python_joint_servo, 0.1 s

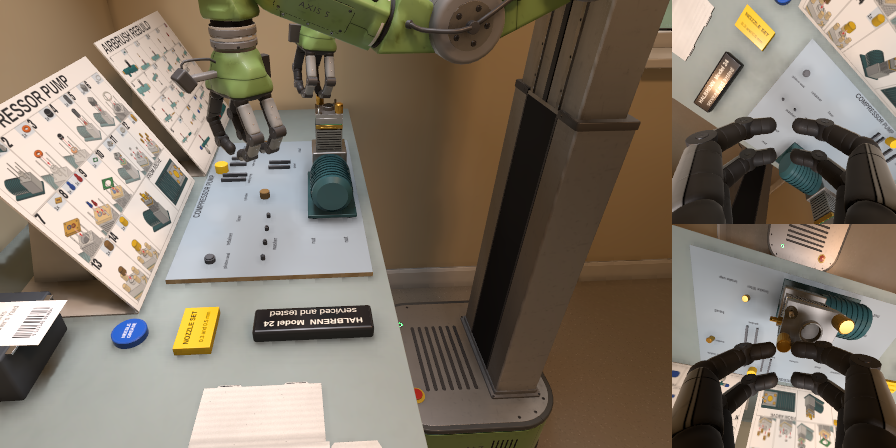R joints -26 -38 72 79 128 135 49, 396 -52 1000, 12 3 -99, -28 96 0, 14, tips 19 -15 131, 18 15 131, -18 14 130, -18 -15 130. L joints 6 -14 67 59 122 145 -113, 490 238 1007, 0 0 -100, 65 -76 0, 15, tips 19 15 131, 18 -16 131, -18 -15 130, -18 15 130. Torso joints 832. Base. Camera 390 846 1278, -4 -83 -55, -100 5 0
right.servo_j([-0.450, -0.655, 1.249, 1.375, 2.242, 2.349, 0.857])
right.gripper.move(0.014)
right.move_thumb(0.019, -0.015, 0.131)
right.move_index(0.018, 0.015, 0.131)
right.move_middle(-0.018, 0.014, 0.130)
right.move_ring(-0.018, -0.015, 0.130)
left.servo_j([0.098, -0.251, 1.165, 1.031, 2.132, 2.531, -1.972])
left.gripper.move(0.015)
left.move_thumb(0.019, 0.015, 0.131)
left.move_index(0.018, -0.016, 0.131)
left.move_middle(-0.018, -0.015, 0.130)
left.move_ring(-0.018, 0.015, 0.130)
torso.move(0.832)
base.move(0.000, 0.000, 0.000)

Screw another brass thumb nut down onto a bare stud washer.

right.servo_j([-0.430, -0.694, 1.310, 1.330, 2.335, 2.308, 0.389])
right.move_thumb(0.019, -0.016, 0.131)
